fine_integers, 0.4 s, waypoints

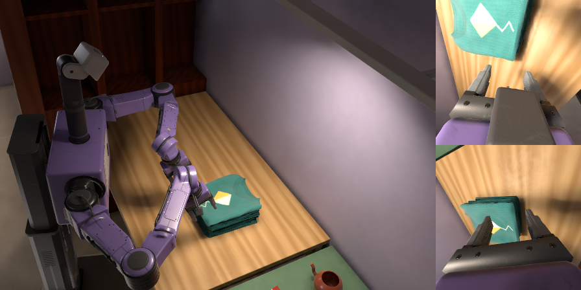R 459 -165 947, 36 12 -93, -88 -28 -38, 71. L 405 2 948, 36 11 -93, -88 -29 -37, 72. Base. Camera 245 -1172 2119, 18 75 -64, 98 -17 8
45896,-16476,94695,-22693,16587,-3239,7145,40495,246,94827,-22778,16578,-3261,7188,0,0,0

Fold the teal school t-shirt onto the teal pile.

47204,-17124,98363,-23241,16958,-2681,8345,41189,1583,98412,-23237,16990,-2700,8388,-2,0,-4
